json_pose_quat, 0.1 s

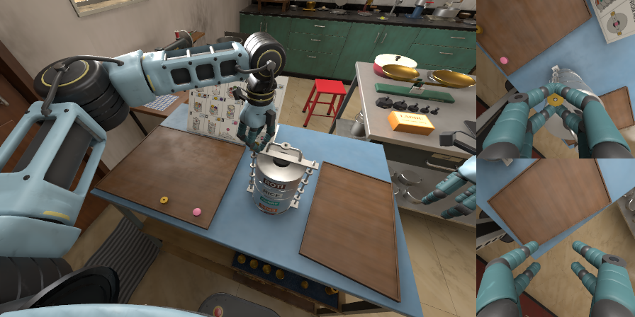R 439 -352 232, 0 0 -100, 74 -67 0, 48, tips 19 -32 131, 19 32 131, -19 33 131, -19 -32 131. L 494 75 234, 0 0 -100, 80 -60 0, 0, tips 19 2 130, 19 -5 130, -19 -5 131, -19 5 131. Base. Head 16 48. Camera 130 20 582, 64 18 -75, 27 -96 0
{"right": {"position": [0.439, -0.352, 0.232], "rotation": [0.001, -0.915, -0.404, 0.000], "gripper": 0.048, "thumb": [0.019, -0.032, 0.131], "index": [0.019, 0.032, 0.131], "middle": [-0.019, 0.033, 0.131], "ring": [-0.019, -0.032, 0.131]}, "left": {"position": [0.494, 0.075, 0.234], "rotation": [0.001, -0.895, -0.445, 0.000], "gripper": 0.000, "thumb": [0.019, 0.002, 0.130], "index": [0.019, -0.005, 0.130], "middle": [-0.019, -0.005, 0.131], "ring": [-0.019, 0.005, 0.131]}, "base": [0.000, 0.000, 0.000], "head": [0.276, 0.839]}

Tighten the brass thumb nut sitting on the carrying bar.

{"right": {"position": [0.439, -0.351, 0.232], "rotation": [0.000, -0.915, -0.404, 0.000], "gripper": 0.049, "thumb": [0.019, -0.033, 0.131], "ring": [-0.019, -0.033, 0.131]}, "left": {"position": [0.494, 0.076, 0.234], "rotation": [0.002, -0.987, -0.160, 0.000], "thumb": [0.019, -0.007, 0.124], "index": [0.019, 0.012, 0.121], "middle": [-0.019, 0.014, 0.121], "ring": [-0.019, -0.014, 0.121]}, "base": [0.000, 0.000, 0.001]}
